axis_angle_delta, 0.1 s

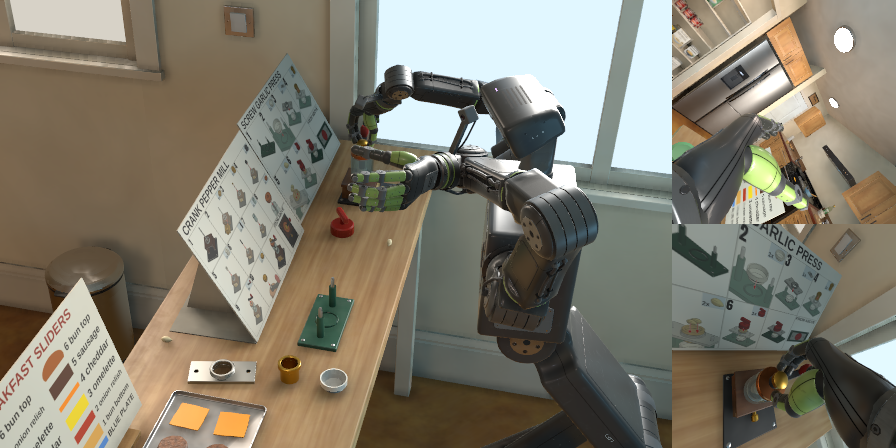R 405 -507 158, -1 0 -100, 75 -67 0, 31, tips 15 24 124, 24 70 125, 6 70 125, -10 41 63, -22 40 56. L 320 251 536, 98 11 17, 13 -99 -9, 96, tips 15 12 123, 21 -106 124, 4 -106 125, -13 -107 122, -28 -104 102. Base. Camera 156 1522 1291, 13 -82 -56, -99 -16 1

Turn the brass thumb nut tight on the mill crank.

right position: 0.0 0.0 0.0; rotation: 0.01 -0.01 1.00 27.5; gripper: 3.1; thumb: 0.0 0.0 0.0; index: 0.0 0.0 0.0; middle: 0.0 -0.1 0.0; ring: 0.0 0.0 0.1; little: 0.0 0.0 0.1
left position: 0.0 0.0 0.0; rotation: -0.92 0.34 0.19 0.2
base: 0.0 0.0 0.0
